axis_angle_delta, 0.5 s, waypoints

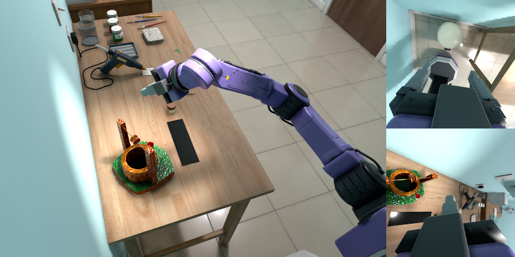R 518 -660 313, 55 -51 -66, 27 -64 72, 0. L 499 -54 192, 0 0 -100, 0 -100 0, 94. Camera 616 -86 881, -25 -57 -79, -94 33 5

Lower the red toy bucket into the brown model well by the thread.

right position: 0.0 0.0 8.1; rotation: -0.68 -0.24 0.69 2.2
left position: 0.0 0.0 0.0
